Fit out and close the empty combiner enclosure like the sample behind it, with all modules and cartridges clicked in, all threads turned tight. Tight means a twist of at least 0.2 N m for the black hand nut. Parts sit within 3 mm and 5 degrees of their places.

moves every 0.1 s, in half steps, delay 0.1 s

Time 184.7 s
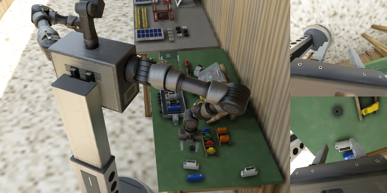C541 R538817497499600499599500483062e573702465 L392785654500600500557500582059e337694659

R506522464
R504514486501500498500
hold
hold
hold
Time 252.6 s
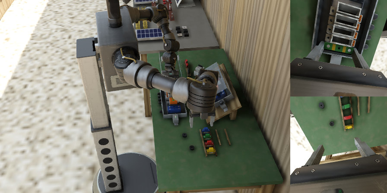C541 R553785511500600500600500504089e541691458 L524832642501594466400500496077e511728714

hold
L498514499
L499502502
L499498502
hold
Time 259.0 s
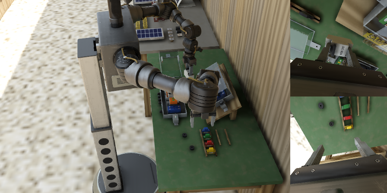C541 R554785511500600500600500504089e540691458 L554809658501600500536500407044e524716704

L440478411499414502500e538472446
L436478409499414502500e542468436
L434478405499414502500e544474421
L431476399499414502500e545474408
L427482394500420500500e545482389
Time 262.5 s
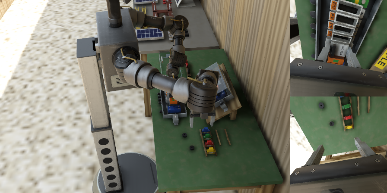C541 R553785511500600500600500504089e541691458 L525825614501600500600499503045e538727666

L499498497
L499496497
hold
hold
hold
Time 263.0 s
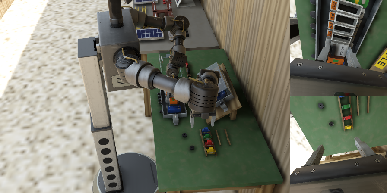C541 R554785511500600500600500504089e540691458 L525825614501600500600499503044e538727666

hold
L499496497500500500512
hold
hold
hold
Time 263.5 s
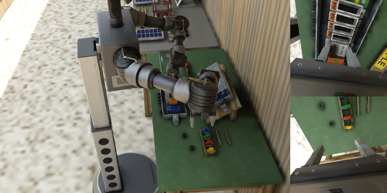C541 R554785511500600500600500504089e540691458 L525825614501600500600499503047e538727666

hold
hold
L499488502
L499466502
L504446517
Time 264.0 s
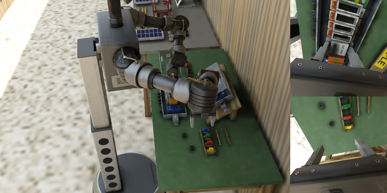C541 R554785511500600500600500504089e540691458 L525824614501600500600499503056e538726666

L513442543
L526454577
L534474605e475458609
L539490623e462466620
L539496627e451474618
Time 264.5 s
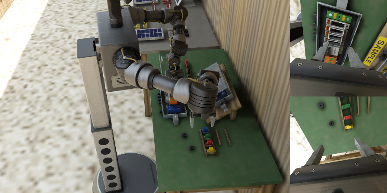C541 R554785511500600500600500504089e540691458 L529813627501600500600499503056e537715680

L538498625499500502468e445476609
L539498623
L539498623
L539498623
L539498623
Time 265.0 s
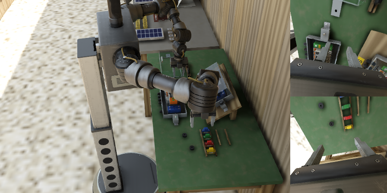C541 R554785511500600500600500504089e540691458 L539812658500600500600500503041e523709707

L541498624e449482556
L540498626e456484545
L539498623e465484535
L538500625
L541502624
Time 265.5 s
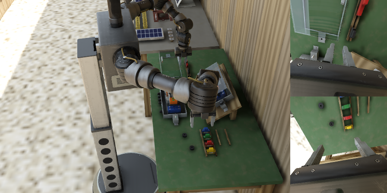C541 R554785511500600500600500504089e540691458 L549812689500600499600500503024e511705720

L538510622
L537524615
L529536591
L519542556
L509534524
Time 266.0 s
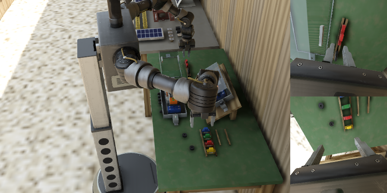C541 R554785511500600500600500504089e540691458 L558815717500600499600500503024e509708721

L503518507
hold
hold
hold
L500520496
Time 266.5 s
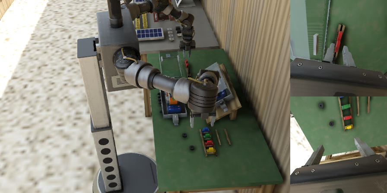C541 R554785511500600500600500504089e540691458 L559820720500600500600500503024e510712720

L501542491500498500500
L499552490e514534481
L500542496500498500476e510524483
L498524499
hold
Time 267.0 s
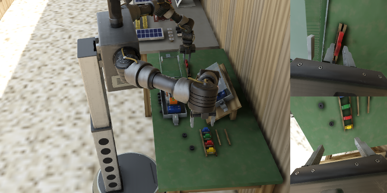C541 R554785511500600500600500504089e540691458 L559828719500600500600500504024e512717717

hold
L500500500
hold
hold
hold
L500474500
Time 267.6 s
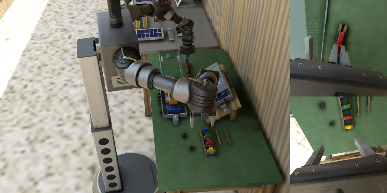C541 R554785511500600500600500504089e540691458 L559829719500600500600500504008e513718716

L498444496
L490414470
L479408438
L471422402
L464448379e504464500
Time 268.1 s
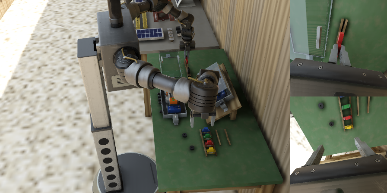C541 R554785511500600500600500504089e540691458 L557816714500600500600500504008e509708721

L461474365
L460488363
L460498363499502502500
L460498363e548512452
L458496362e559506438
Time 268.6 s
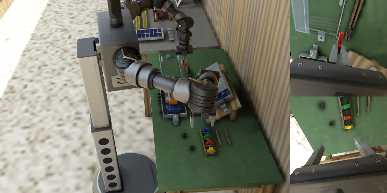C541 R554785511500600500600500504089e540691458 L548808682500600500600500504008e513704718

L457496363500500500500
L458498366
L462496364
L461504368
L463514376
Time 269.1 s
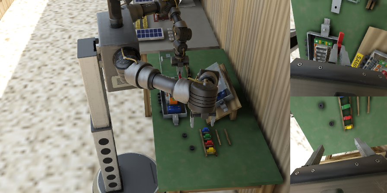C541 R554785511500600500600500504089e540691458 L538808648500600500600500504008e528708700

L471532414
L486542454e514536455
L496532488e502520485
hold
hold
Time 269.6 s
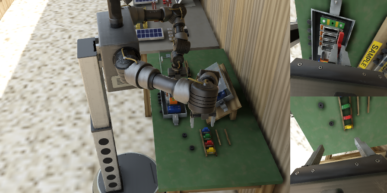C541 R554785511500600500600500504089e540691458 L533814629500600500600500504008e536716682

hold
hold
hold
L501516498
L501530498
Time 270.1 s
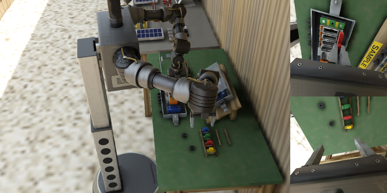C541 R554785511500600500600500504089e540691458 L533814630500600500600500504008e536716683

L500534500
L500524500
L500522500
L498522499
L500516500
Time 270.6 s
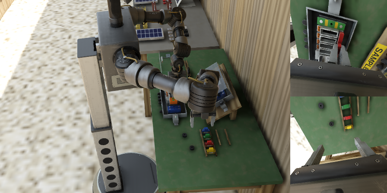C541 R554785511500600500600500504089e540691458 L533821629500600500600500504008e535721682

hold
hold
hold
L500504500
L500502500500500500512
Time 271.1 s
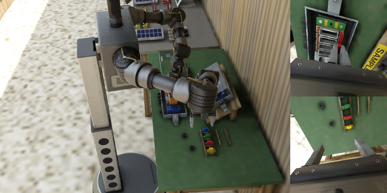C541 R553785511500600500600500504089e540691458 L533822629500600500600500503008e535722682

hold
hold
hold
L499494502500500500505
L499472502
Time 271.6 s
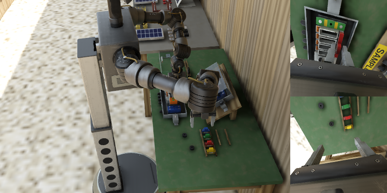C541 R554785511500600500600500504089e540691458 L533822629500600500600500503020e535722682

L505452510
L520450548
L537466589e473454578
L547486618e459462592
L553498627
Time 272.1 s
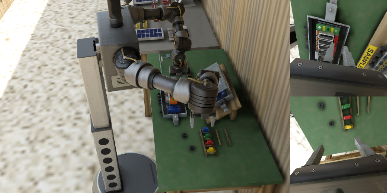C541 R554785511500600500600500504089e540691458 L536814638500600500600500503025e533714690

L554504630
L552506626
L551506623
L553506624e467486543
L552510621
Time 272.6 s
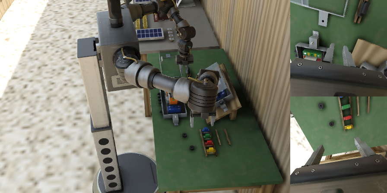C541 R554785511500600500600500504089e540691458 L549814669500600500600500503025e521710709

L549514615
L535524588
L523528554
L510522522
hold
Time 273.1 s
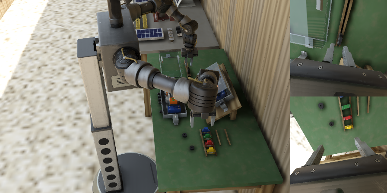C541 R554785511500600500600500504089e540691458 L559819693500600500600501503025e517711714

hold
hold
hold
L499520502
L497542501
